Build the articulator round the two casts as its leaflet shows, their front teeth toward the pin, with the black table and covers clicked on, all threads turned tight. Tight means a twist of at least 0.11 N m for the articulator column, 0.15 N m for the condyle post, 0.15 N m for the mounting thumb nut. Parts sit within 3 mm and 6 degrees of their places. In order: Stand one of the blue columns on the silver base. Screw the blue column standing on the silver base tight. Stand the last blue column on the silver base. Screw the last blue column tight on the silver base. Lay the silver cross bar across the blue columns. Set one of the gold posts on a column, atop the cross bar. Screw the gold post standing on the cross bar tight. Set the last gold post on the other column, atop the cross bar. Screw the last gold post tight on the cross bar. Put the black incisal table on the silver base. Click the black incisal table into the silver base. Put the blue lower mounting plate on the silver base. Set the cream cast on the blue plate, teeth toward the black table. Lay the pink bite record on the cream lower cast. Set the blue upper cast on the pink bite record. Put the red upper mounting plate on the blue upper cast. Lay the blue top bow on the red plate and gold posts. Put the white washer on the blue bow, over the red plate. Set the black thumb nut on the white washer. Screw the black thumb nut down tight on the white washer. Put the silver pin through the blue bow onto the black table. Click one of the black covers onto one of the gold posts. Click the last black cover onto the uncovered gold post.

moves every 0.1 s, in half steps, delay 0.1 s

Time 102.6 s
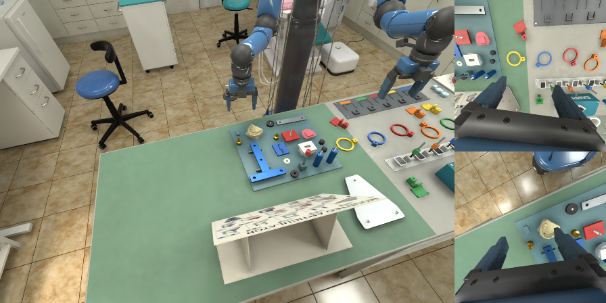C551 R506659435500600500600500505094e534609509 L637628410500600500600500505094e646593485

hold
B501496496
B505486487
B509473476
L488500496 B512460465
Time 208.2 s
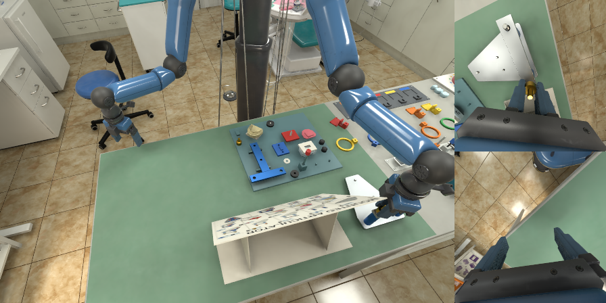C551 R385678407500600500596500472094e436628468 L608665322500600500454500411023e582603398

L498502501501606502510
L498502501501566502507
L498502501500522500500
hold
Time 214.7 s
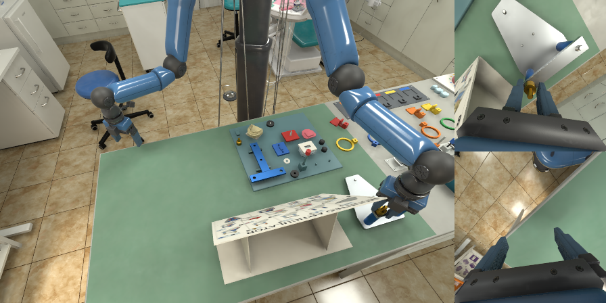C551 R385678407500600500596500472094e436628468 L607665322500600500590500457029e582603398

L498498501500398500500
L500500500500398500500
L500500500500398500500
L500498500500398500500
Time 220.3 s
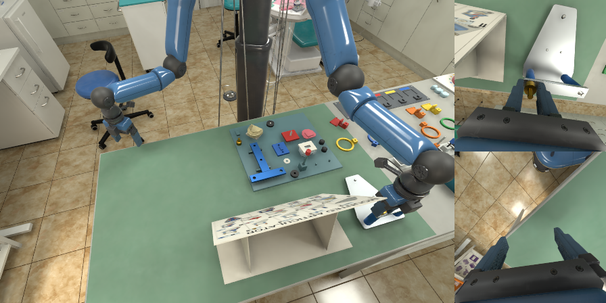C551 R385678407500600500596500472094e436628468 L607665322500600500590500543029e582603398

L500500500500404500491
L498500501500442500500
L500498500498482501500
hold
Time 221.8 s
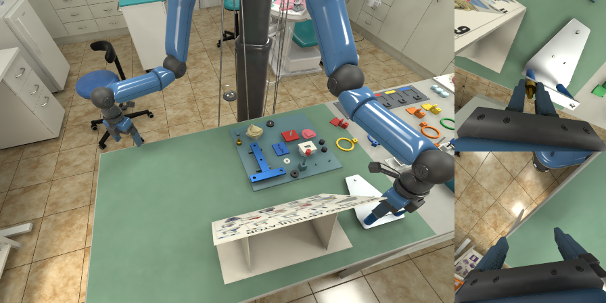C551 R385678407500600500596500472094e436628468 L607665322500600500593500536023e582604398

L499500503500602500500
L498500501502602499500
L500500500502602499500
L501500502500604500500
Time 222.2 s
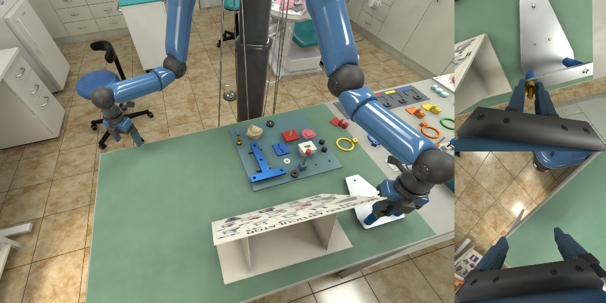C551 R385678407500600500596500472094e436628468 L607665322500600500595500469023e582603398

L501500502500604500500
L500500500500602500500
L498500501500602500500
L498500501500602500500
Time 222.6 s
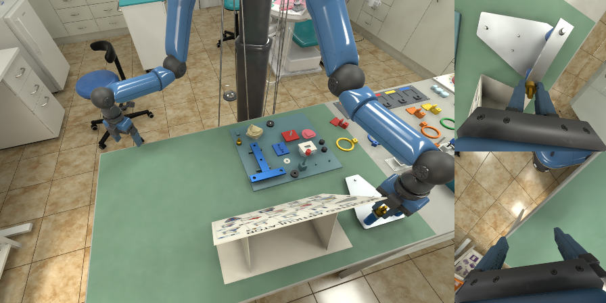C551 R385678407500600500596500472094e436628468 L608666322500600500535500406023e582603398

L498500501500602500500
L499500503500604500500
L499500503500604500500
L498500501500602500500
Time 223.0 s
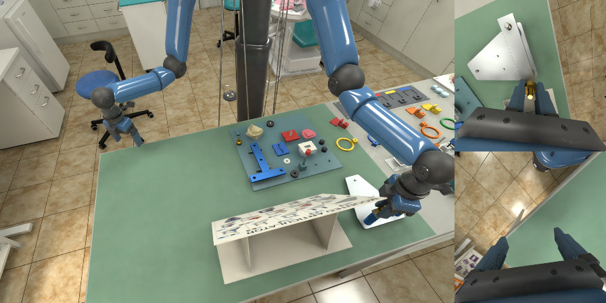C551 R385678407500600500596500472094e436628468 L608666322500600500458500409023e582603398

L498500501500594500510
L499500503500558500506
L499500503500520500500
hold
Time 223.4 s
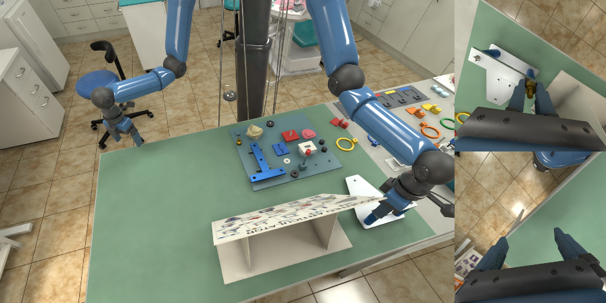C551 R385678407500600500596500472094e436628468 L607666322500600500416500445025e582603398

L500500500500492500500
L502498499500456500500
L502498499500416500500
L500500500500400500500
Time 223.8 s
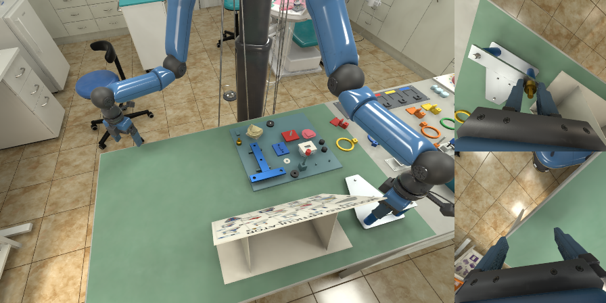C551 R385678407500600500596500472094e436628468 L607666322500600500431500427029e582603398

L500500500500398500500
L501498502500398500500
L501498502500398500500
L498500501500398500500
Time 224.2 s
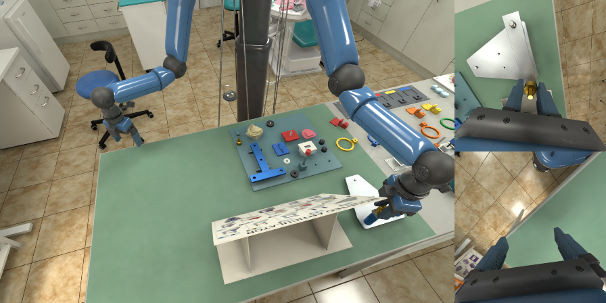C551 R385678407500600500596500472094e436628468 L608666322500600500503500400029e582603398

L498500501500398500500
L500500500500398500500
L500500500500398500500
L500498500500396500500
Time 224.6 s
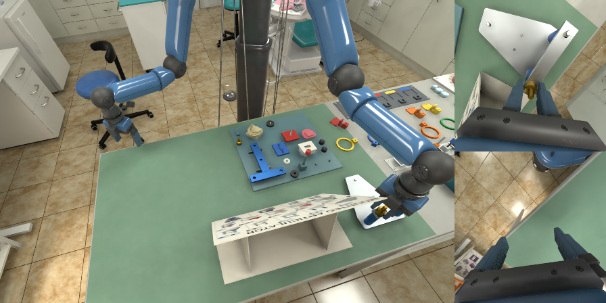C551 R385678407500600500596500472094e436628468 L607666322500600500573500432029e582603398

L501498502500396500500
L501498502500398500500
L498500501500398500500
L498500501500398500500
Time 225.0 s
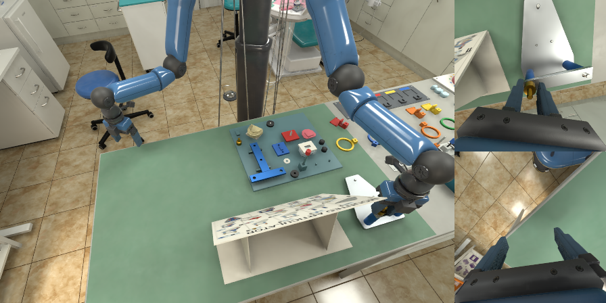C551 R385678407500600500596500472094e436628468 L608666322500600500600500504029e582603398

L500500500500398500500
L500500500500398500500
L500498500500404500490
L500498500500442500500
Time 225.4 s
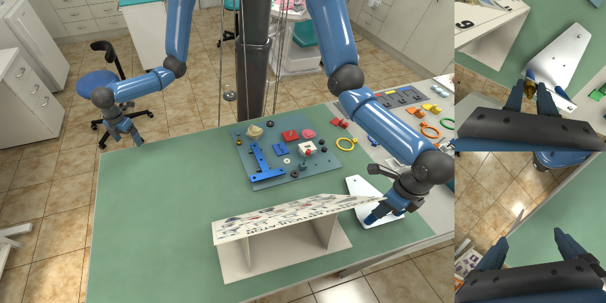C551 R385678407500600500596500472094e436628468 L607666322500600500568500574029e582603398

L500498500500480500500
hold
hold
hold
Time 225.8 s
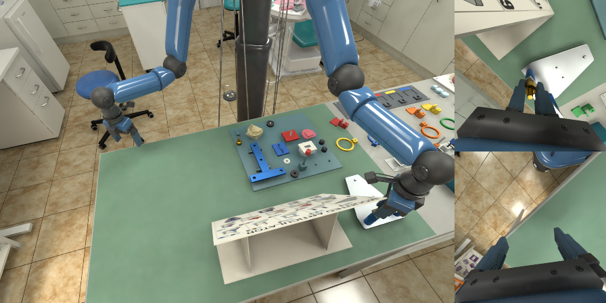C551 R385678407500600500596500472094e436628468 L607666322500600500554500584023e582603398

L501500502500500500496
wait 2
L501500502500544500500
L501500502500588500500
L501500502500602500500
L501500502500602500500
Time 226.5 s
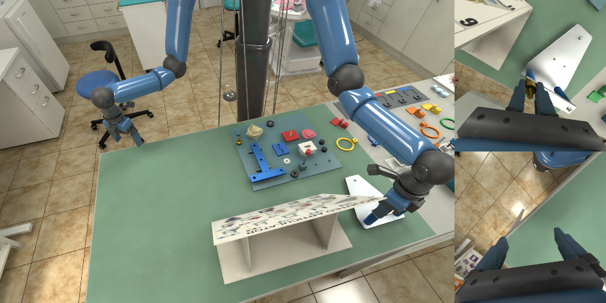C551 R385678407500600500596500472094e436628468 L607666322500600500589500545023e582603398

L501500502500602500500
L501500502500602500500
L501500502500604500500
L501500502500604500500
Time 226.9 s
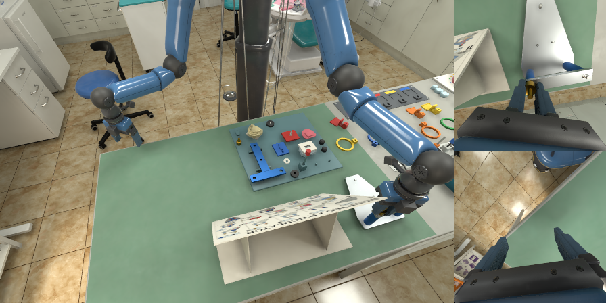C551 R385678407500600500596500472094e436628468 L607666322500600500595500468023e582603398

L501500502500602500500
L501500502500602500500
L499500503500602500500
L499500503500602500500
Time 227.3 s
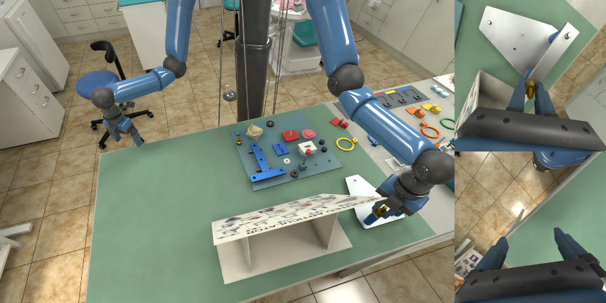C551 R385678407500600500596500472094e436628468 L608666322500600500545500410023e582604398

L499500503500604500500
L499500503500604500500
L499500503500602500500
L499500503500602500500
